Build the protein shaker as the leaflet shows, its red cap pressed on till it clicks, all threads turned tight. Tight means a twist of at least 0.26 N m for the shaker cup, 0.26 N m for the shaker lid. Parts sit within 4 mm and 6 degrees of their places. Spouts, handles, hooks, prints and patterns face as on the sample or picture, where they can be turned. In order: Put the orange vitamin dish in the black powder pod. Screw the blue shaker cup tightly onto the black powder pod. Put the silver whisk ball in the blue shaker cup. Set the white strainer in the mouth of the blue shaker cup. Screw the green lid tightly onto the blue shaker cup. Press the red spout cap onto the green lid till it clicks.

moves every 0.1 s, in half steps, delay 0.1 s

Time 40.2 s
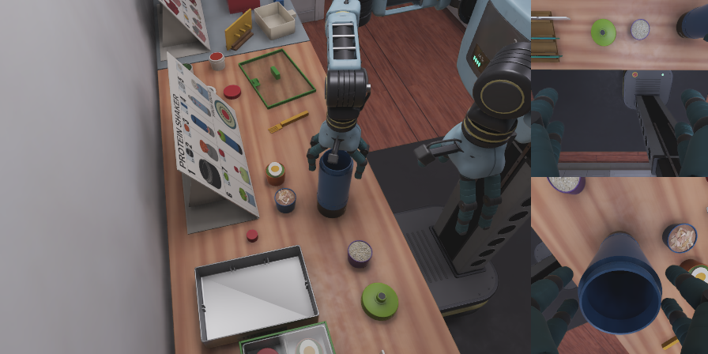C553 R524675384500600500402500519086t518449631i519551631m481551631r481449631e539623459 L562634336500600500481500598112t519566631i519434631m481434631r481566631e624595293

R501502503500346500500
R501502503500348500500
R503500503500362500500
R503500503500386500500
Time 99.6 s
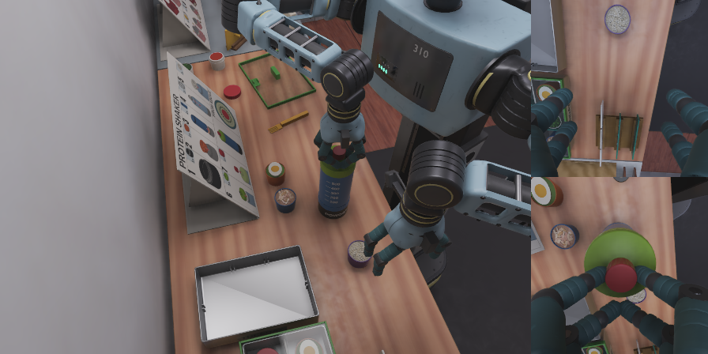C553 R524663379502600500600498498021t519483630i519520631m481506627r481495627e483608440 L543659321500600499597500525088t519552631i519448631m481448631r481552631e621619301

hold
hold
Rt500519493i500471487m500487493r500513493
hold
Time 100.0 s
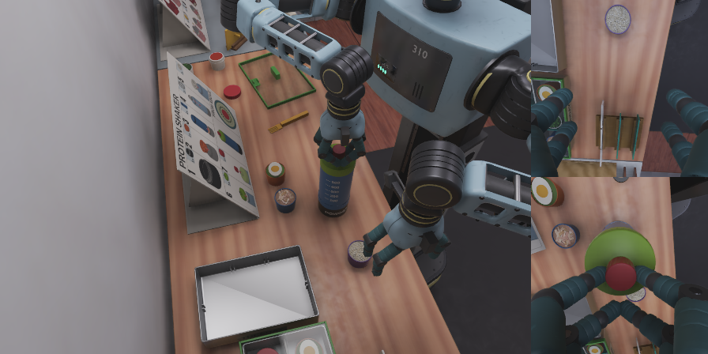C553 R524661379502600499600498498021t519483630i519520631m481506627r481495627e483607440 L543659321500600499597500525088t519552631i519448631m481448631r481552631e621619301

hold
R503500497t500518493m500488494r500512494
Rt500517493i500473488m500489494r500510494
Rt500516494i500474489m500490495r500509495
Rt500515494i500475490m500491496
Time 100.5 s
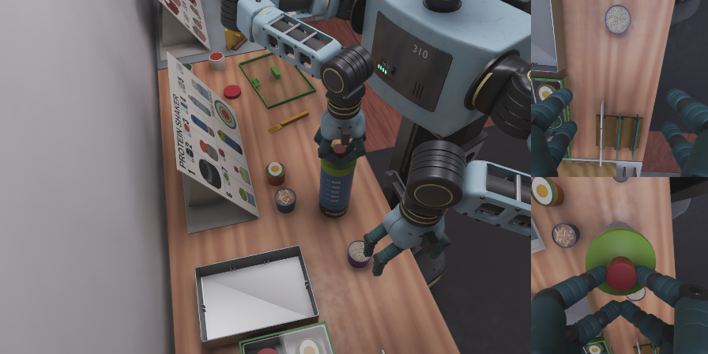C553 R524661379502600499600498498021t519483631i519520631m481506627r481495627e483607440 L543659321500600499597500525088t519552631i519448631m481448631r481552631e621619301

Rr500508496
Rm500492496
Ri500475490
R503504497i500476490r500507496
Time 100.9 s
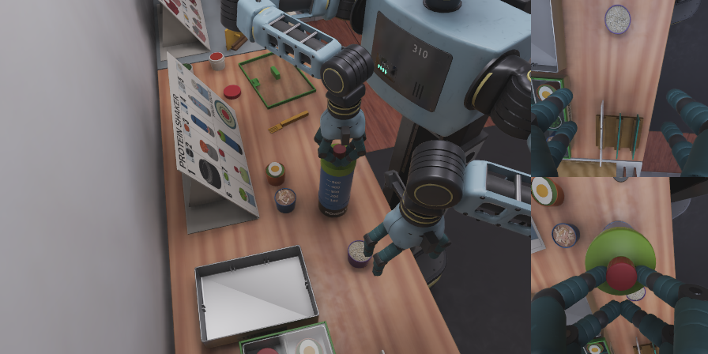C553 R524661379502600499600498498021t519483631i519521631m481506627r481495627e483607440 L543659321500600499597500525088t519552631i519448631m481448631r481552631e621619301

R503510497498500499500
R503512497
R503510497
hold
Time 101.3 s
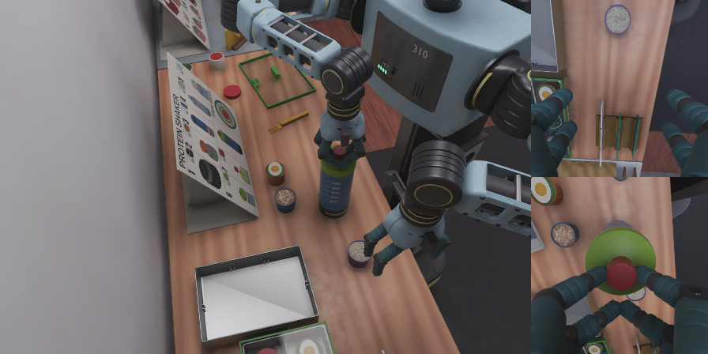C553 R524662378503600498600497498021t519483631i519521631m481506627r481495627e483608440 L543659321500600499597500525088t519552631i519448631m481448631r481552631e621619301

hold
Rt500512496i500480493m500493497r500507497
Rt500504499i500492498m500498499r500502499
Rt500499500i500501500m500501500r500499500
Rt500497500i500503500m500503500r500497500
Rt500495500i500504500m500505500r500495500
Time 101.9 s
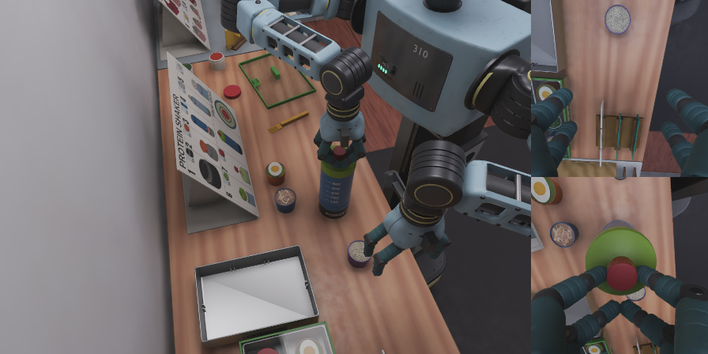C553 R524662378503600499600497498026t519481631i519523632m481508628r481493627e483608440 L543659321500600499597500525088t519552631i519448631m481448631r481552631e621619301

Rt500484500i500514499m500519502r500480503
Rt500488500i500512499m500520503r500479503
Ri500506500m500517503r500483503
Ri500499500r500490501
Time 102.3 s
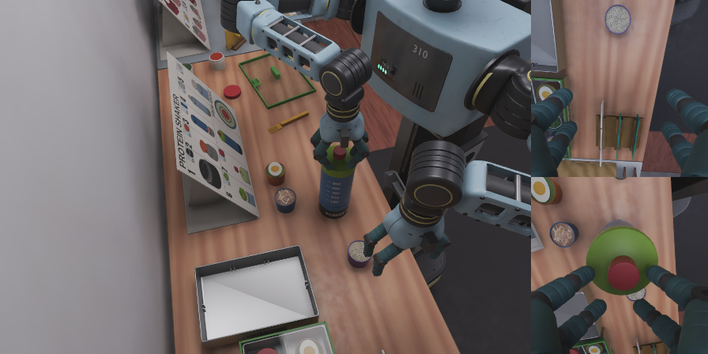C553 R524663378503600498600497498050t519468631i519534631m481527630r481474630e483608440 L543659321500600499597500525088t519552631i519448631m481448631r481552631e621619301

Ri500498500m500505501
Rm500503500
Rr500498500
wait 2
R504486500t500489500i500510500m500511500r500489501
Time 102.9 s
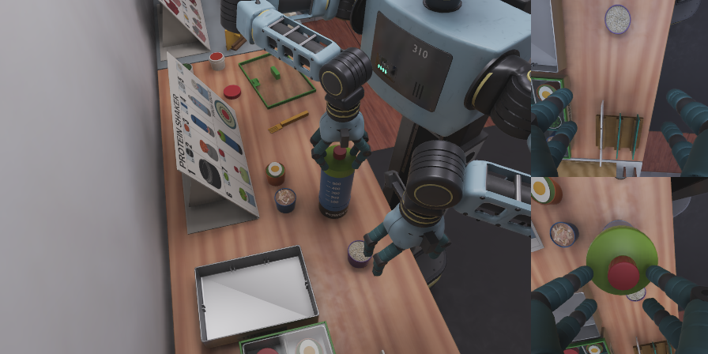C553 R524663378503600498600497498048t519468631i519533631m481532631r481468631e483608440 L543659321500600499597500525088t519552631i519448631m481448631r481552631e621619301

R503470499t500479500i500520500m500521500r500478501
R497448497i500519500
R484432496
R460424492502500501500r500495499
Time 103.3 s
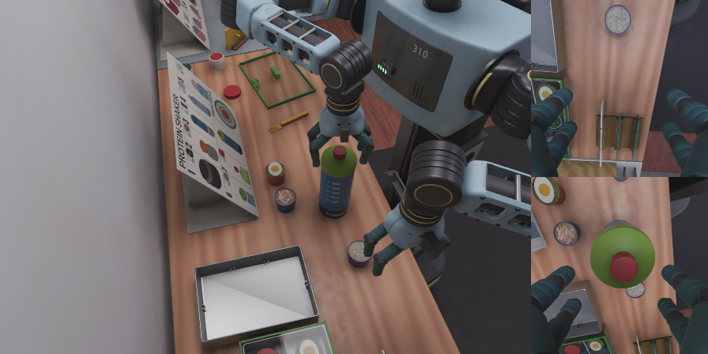C553 R524658378503600498600497498085t519449631i519550632m481550631r481450632e483606441 L543659321500600499597500525088t519552631i519448631m481448631r481552631e621619301

R433424490
R408432488501500503500
R391440487501500503500
R380450487
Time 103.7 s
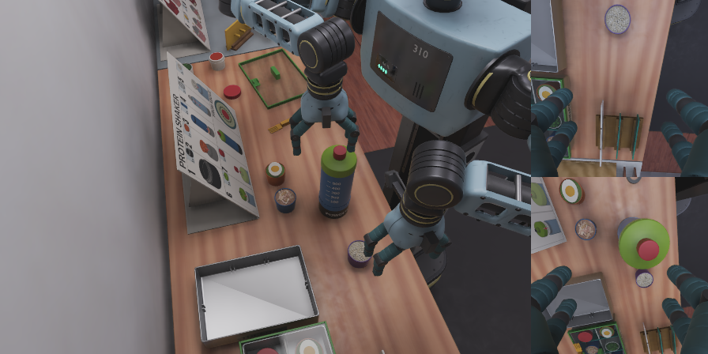C553 R513646377502600499600498498089t519447631i519553631m481552631r481447631e483602444 L543659321500600499597500525088t519552631i519448631m481448631r481552631e621619301

R375458487
R375466487500500504500
R378474486502500505500
R386486487
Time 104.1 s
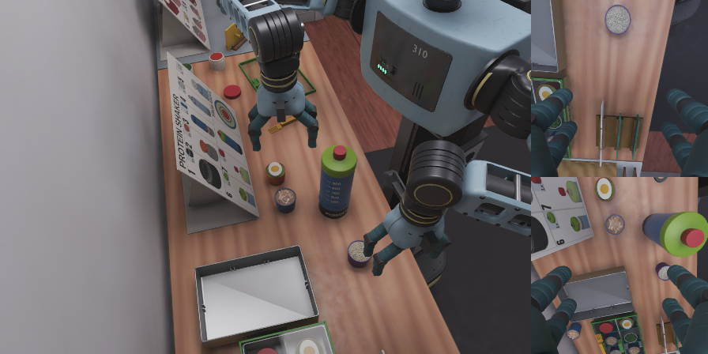C553 R491639375502600499600498498090t519447631i519553631m481552631r481447631e482601447 L543659321500600499597500525088t519552631i519448631m481448631r481552631e621619301

R402498490
R431518493
R463530495
R486530498
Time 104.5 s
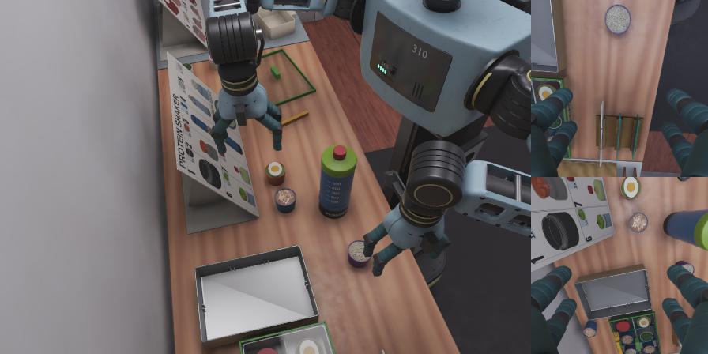C553 R477639373501600500600499498090t519447631i519553631m481552631r481447631e482602447 L543659321500600499597500525088t519552631i519448631m481448631r481552631e621619301

hold
hold
hold
hold
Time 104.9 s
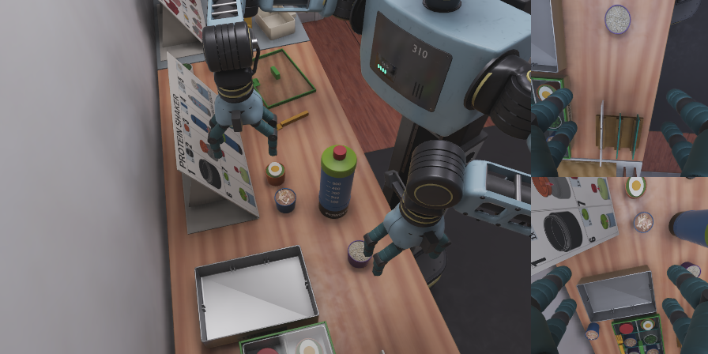C553 R477642373500600500600500498090t519447631i519553631m481552631r481447631e481603447 L543659321500600499597500525088t519552631i519448631m481448631r481552631e621619301

hold
hold
hold
hold
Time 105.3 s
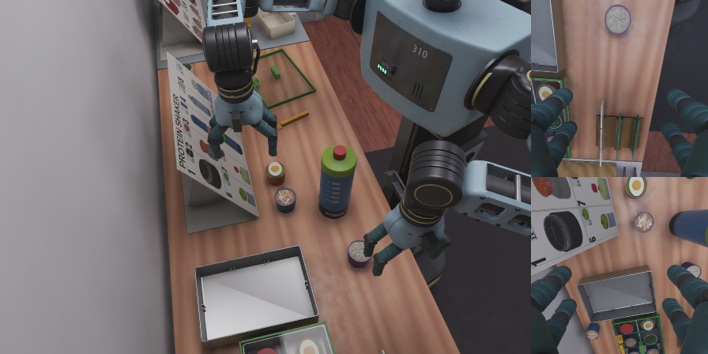C553 R477642373500600500600500498090t519447631i519553631m481552631r481447631e481603447 L543659321500600499597500525088t519552631i519448631m481448631r481552631e621619301

hold
hold
hold
hold
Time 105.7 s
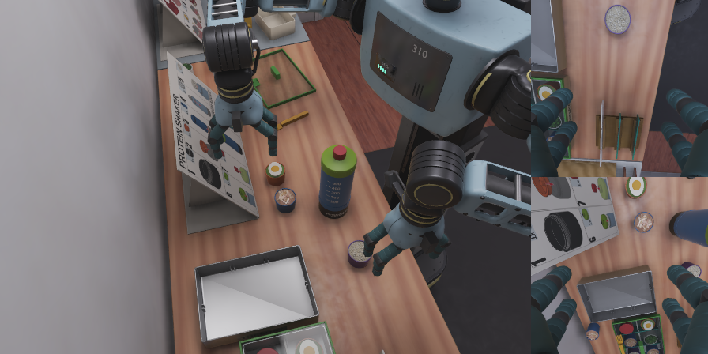C553 R477642373500600500600500498090t519447631i519553631m481552631r481447631e481603447 L543659321500600499597500525088t519552631i519448631m481448631r481552631e621619301

done
